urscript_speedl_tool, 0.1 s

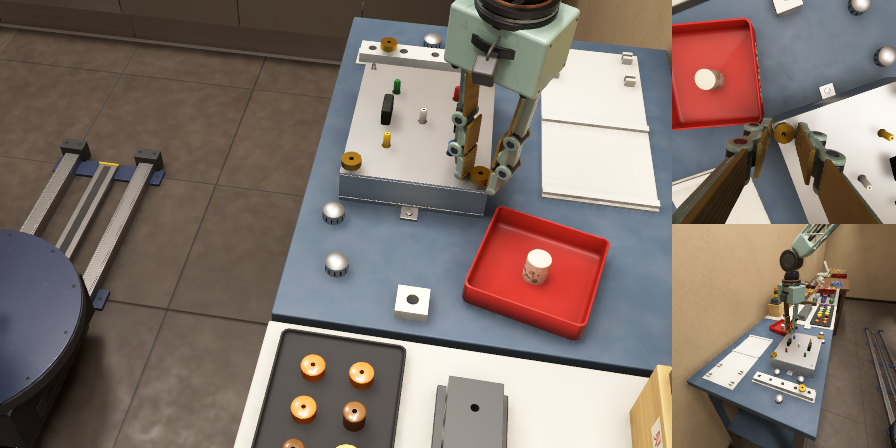R 198 703 737, 0 100 0, -80 0 61, 35. Camera 782, 1 74 67, 100 -1 0

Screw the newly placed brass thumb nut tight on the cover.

speedl(in_tool([0.000, 0.000, 0.000, 0.00, 0.00, -1.54]), a=5)
rq_move(205)
